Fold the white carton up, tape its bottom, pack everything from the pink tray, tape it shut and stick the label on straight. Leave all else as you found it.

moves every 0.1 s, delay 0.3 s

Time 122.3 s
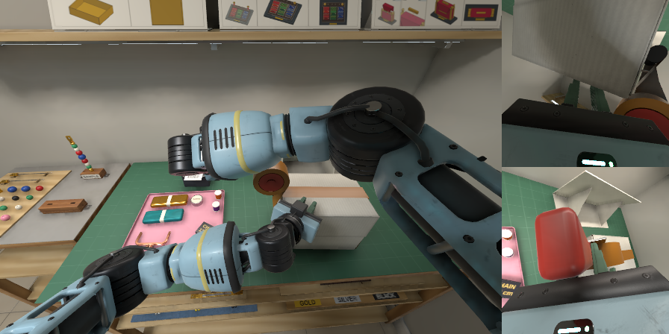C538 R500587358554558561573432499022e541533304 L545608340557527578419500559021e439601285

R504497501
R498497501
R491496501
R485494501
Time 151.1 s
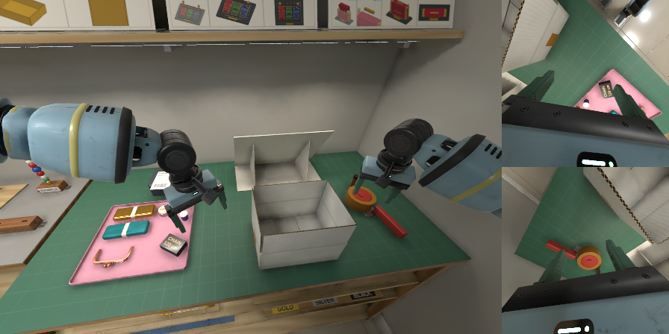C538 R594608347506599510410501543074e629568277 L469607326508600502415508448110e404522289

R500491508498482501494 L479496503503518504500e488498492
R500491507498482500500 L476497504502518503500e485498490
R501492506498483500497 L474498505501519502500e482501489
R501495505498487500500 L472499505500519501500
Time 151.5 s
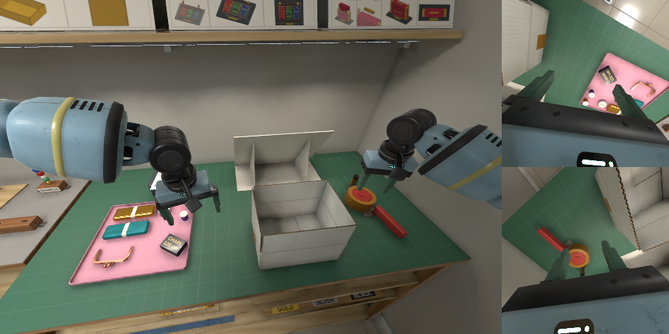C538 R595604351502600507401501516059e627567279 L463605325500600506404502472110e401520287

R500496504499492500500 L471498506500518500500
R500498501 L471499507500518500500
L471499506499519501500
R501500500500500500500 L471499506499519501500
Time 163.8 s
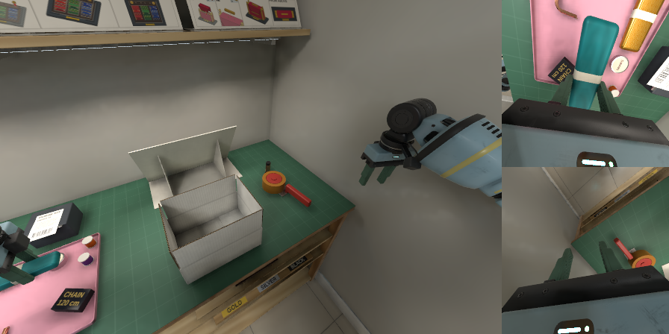C538 R595600354500600504401500488050e625564283 L365627301499600500449499586045e356554226

L546474517500501499500e507496531
L546476517499502500500
L546475517
L547477517
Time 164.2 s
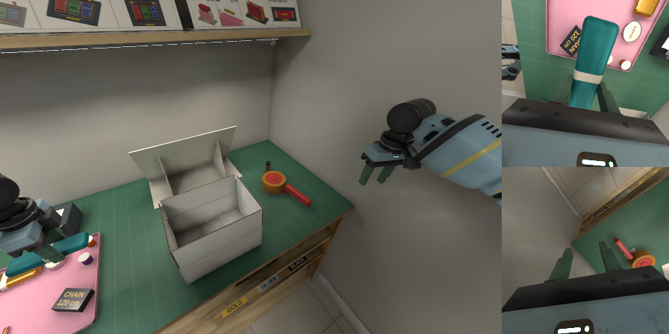C538 R595600354500600504401500488050e625564283 L385615308500600501450499586045e358553236

L549481518500501499500
L551487518
L551493518
L552497519e528495540
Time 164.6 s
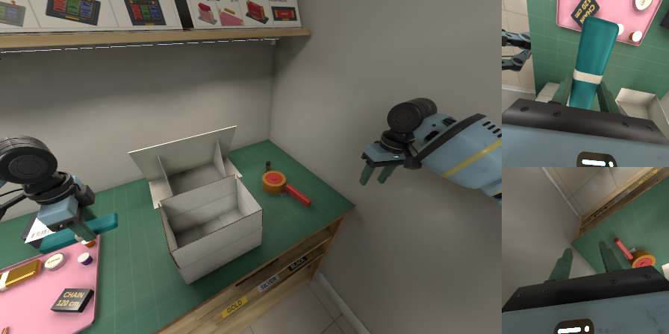C538 R595600354500600504401500488050e625564283 L406604316499600500451500587045e363550252

L552499519
L552499519500501500500
L552501518
L552501519
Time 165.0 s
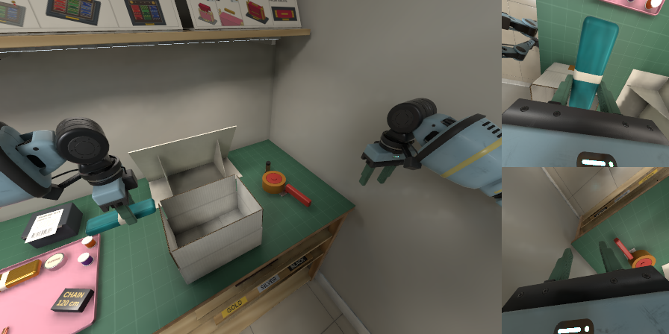C538 R595600354500600504401500488050e625564283 L428601324500600500452500588045e374549270

L551503519e541499529
L547509517e539501525
L532527511e527511515
L515546505e513523507
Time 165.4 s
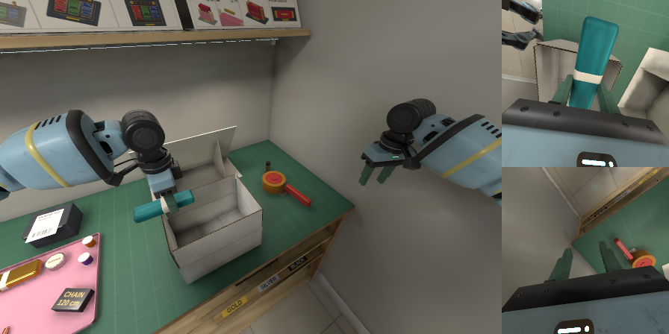C538 R595600354500600504401500488050e625564283 L451601333500600500453500588045e390549286

L504552503e505526501
L500556500e503528499
L500554500e504526498
L500555500e506527498
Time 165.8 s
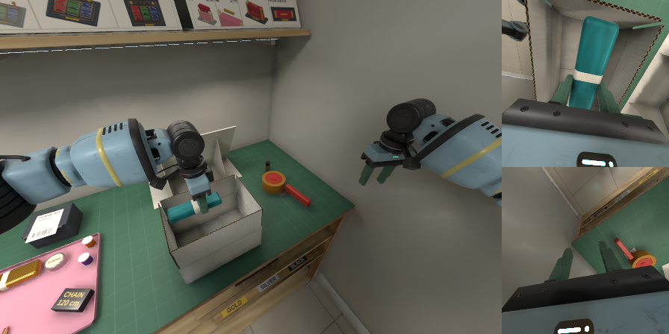C538 R595600354500600504401500488050e624564283 L466612338499600500453500588045e403554294

L500555500e508527498
L499553500e509526497
L499540500e507520497
L500526500
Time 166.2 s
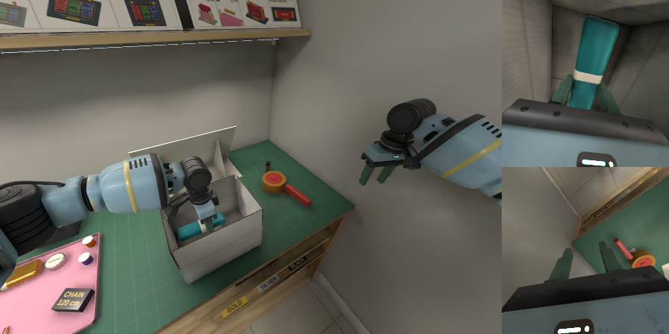C538 R595600354500600504401500488050e625564283 L466634338500600500453500588045e406566294

L501514499
L500507500
hold
L499502500
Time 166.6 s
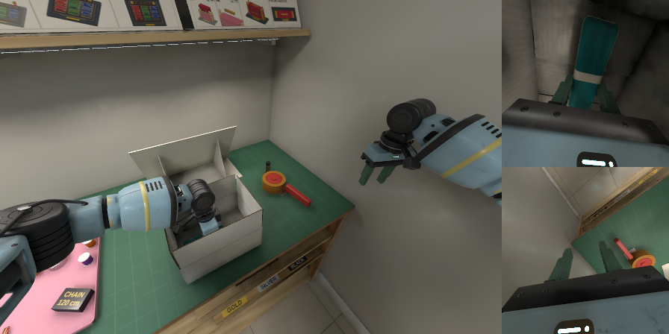C538 R595600354500600504401500488050e625564283 L466655338500600500453500588045e409575293

hold
hold
L500502500500500499520
hold
hold
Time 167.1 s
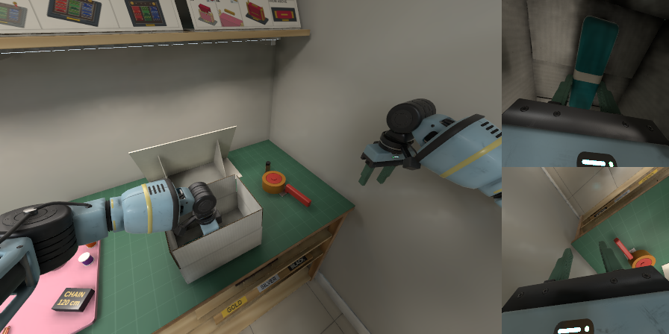C538 R595600354500600504401500488050e624564283 L466656338499600500453499588045e410576293

hold
L500495500
L500488500
L500476500
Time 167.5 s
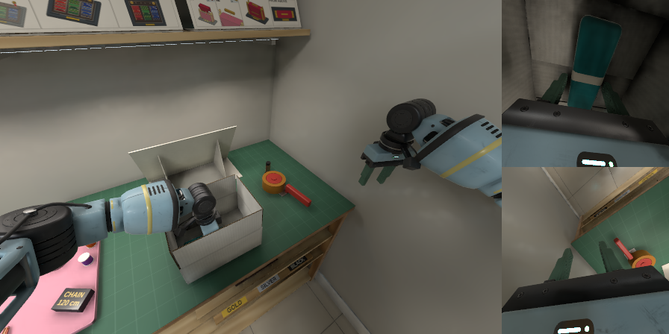C538 R595600354500600504401500488050e625564283 L466657338500600500453500588065e410576292

L500462500
L500452500e491474503
L500449500e492472503
L500448500e493473502
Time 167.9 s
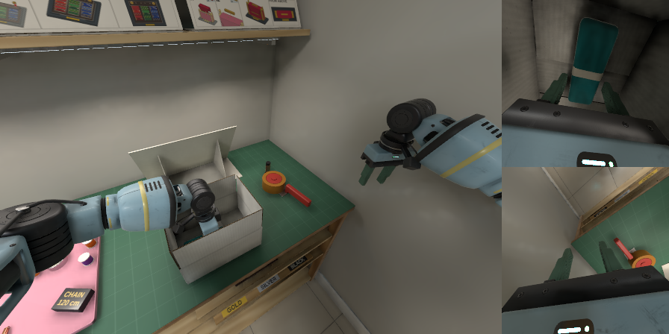C538 R595600354500600504401500488050e625564283 L466651338500600500453500588065e408574293

L499447500e495474501
L500446500e496474501
L500447499e498474501
L491454497e492477497
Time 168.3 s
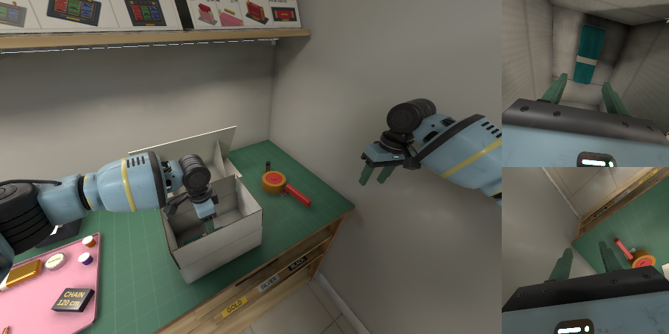C538 R595600354500600504401500488050e625564283 L466629338500600501453499588065e404562294

L476461496
L462477492
L453492490
L448501489499499500503
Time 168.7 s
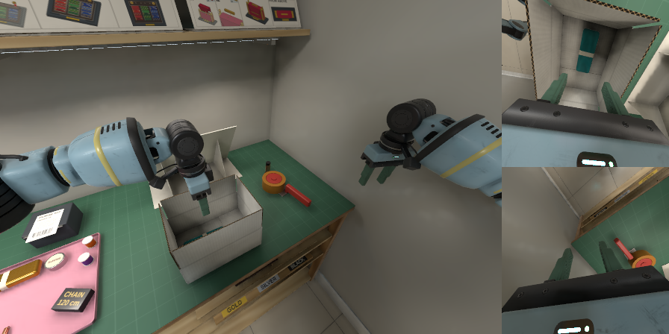C538 R595600354500600503401500488050e624564283 L466608338500600501453499588065e401551293

L447503490e464500471
L448503490500499500500e467499469
L448503489e470501468
L448504489500499501500
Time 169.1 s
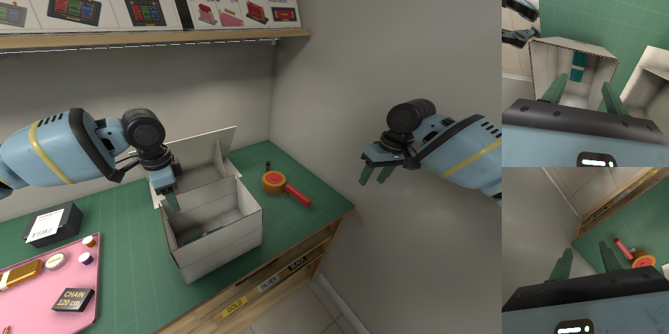C538 R595600354500600504401500488050e625564283 L445600334500600500452500588066e387549283

L448509489500498501500
L449511490
L449514489500499500500
L450516489
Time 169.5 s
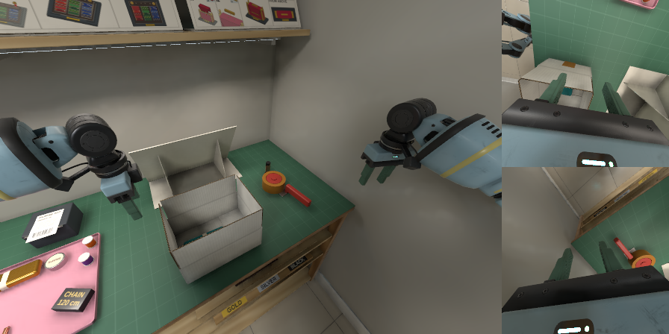C538 R595600354500600504401500488050e625564283 L422602329500600500451500587068e373549269

L451518490500499501500
L451519490500499501500e489501475
L451519490500499500500
L451518490500499500500
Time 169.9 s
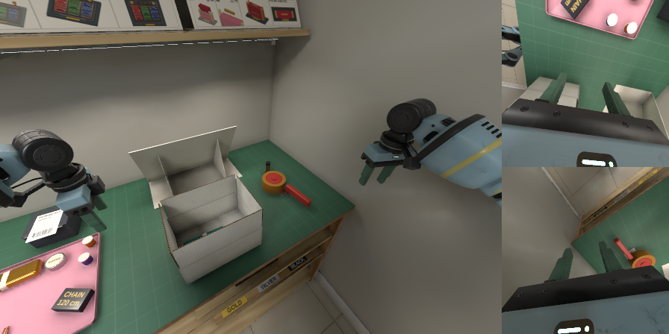C538 R595600354500600504401500488050e625564283 L400608324501600500449500586068e364552255

L451519490
L452520490500499501500
L452519490
L451519490501499500500
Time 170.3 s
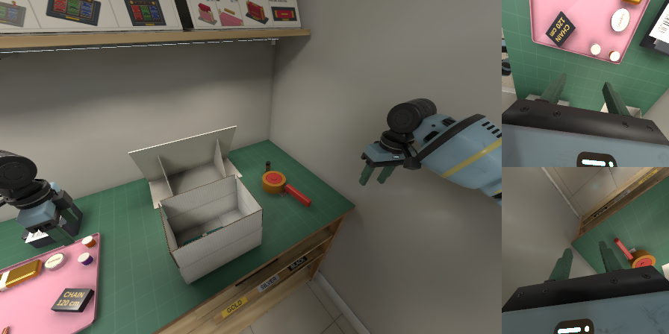C538 R595600354500600504401500488050e625564283 L378616319500600500448500586068e360553245

L451519490501498500500
L451519489
L452519490
L453519490500499501500e502503508
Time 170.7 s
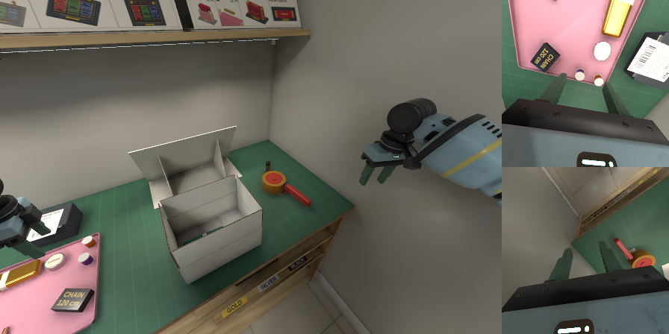C538 R595600354500600504401500488050e625564283 L356625314501600500447500585068e359555239

L455519491
L462515492
L474511494500499500500
L485505498
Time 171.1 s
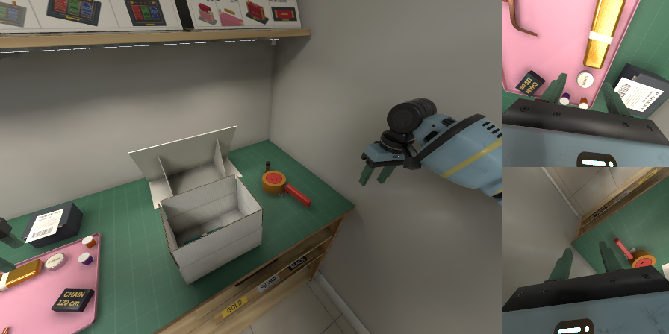C538 R595600354500600504401500488050e625564283 L335634310501600500446501584068e359557240

L495502499
L499500500500500501500
L500500500
hold
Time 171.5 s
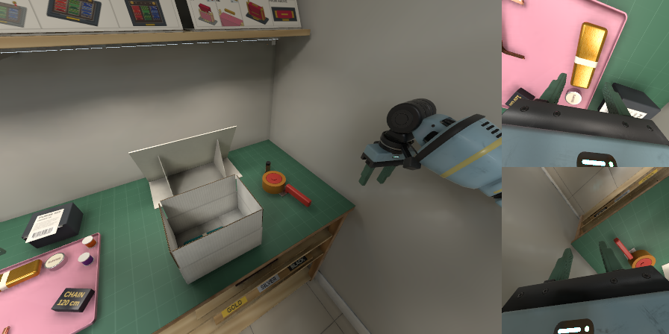C538 R595600354500600504401500488050e625564283 L322638307501600500445500583068e361560245

L501504499
L501511499
L502520498500501500500
L503530498500502500500
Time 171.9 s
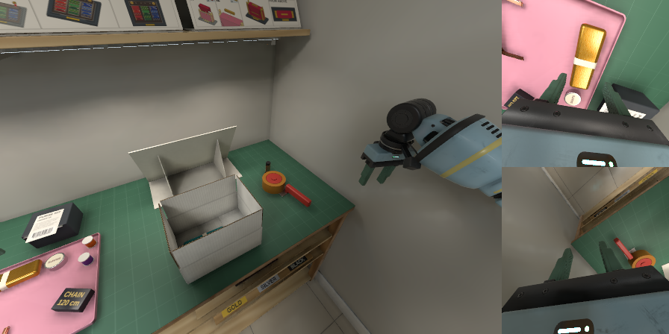C538 R595600354500600504401500488050e625564283 L322638307500600500445500583068e361560245

L502533498
L501528499
L500520500
L500513500
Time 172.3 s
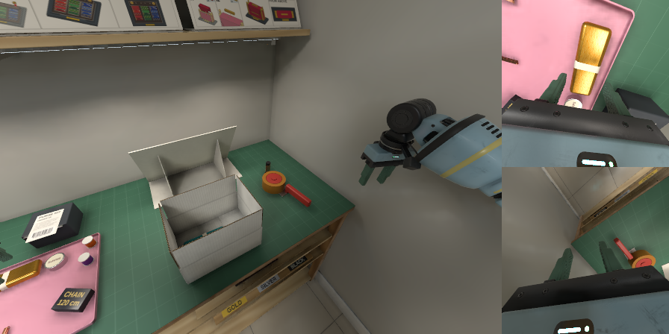C538 R595600354500600504401500488050e624564283 L323645307500600500446500584068e362564246

L500507500
hold
hold
L500500500500500500460
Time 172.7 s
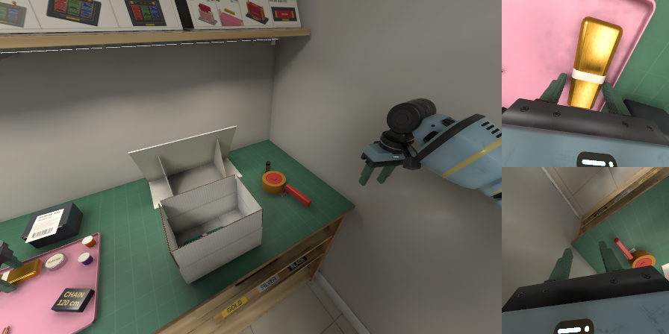C538 R595600354500600504401500488050e625564283 L323657306500600500446500584068e364569250

L499500500500500500460
L500500500500500500460
L500500500500500500460
L500500500500500500490
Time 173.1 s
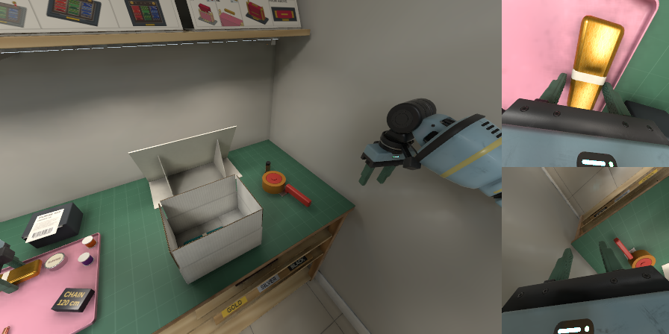C538 R595600354500600504401500488050e625564283 L323657306500600500446500584068e364569250

L500500500500500500490
L500501500500500500490
L500501500500500500490
L500500500500500500490
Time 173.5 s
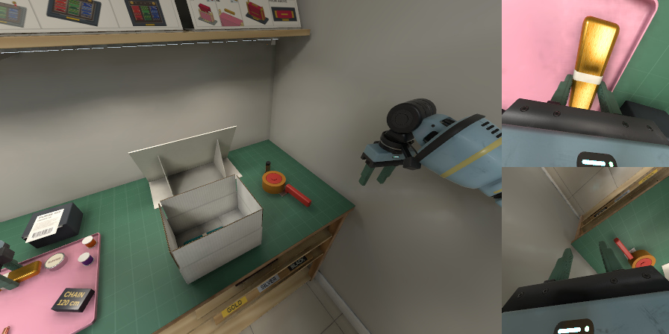C538 R595600354500600504401500488050e625564283 L323657306500600500446500584046e364569250

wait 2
L500493500
L501483500
L506469501
L514460503e489475481
